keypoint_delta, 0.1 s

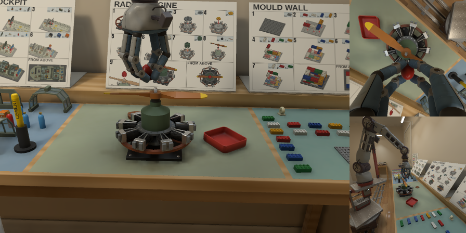R -61 179 649, 0 100 1, -81 0 -59, 3, tips 19 -9 146, 18 10 147, -18 11 146, -18 -10 146. Base. Camera 355, 1 40 92, 100 -2 0

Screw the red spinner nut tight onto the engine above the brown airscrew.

R520498477494501500505501501t500500500i500499499m500500500r500500499 B500500500
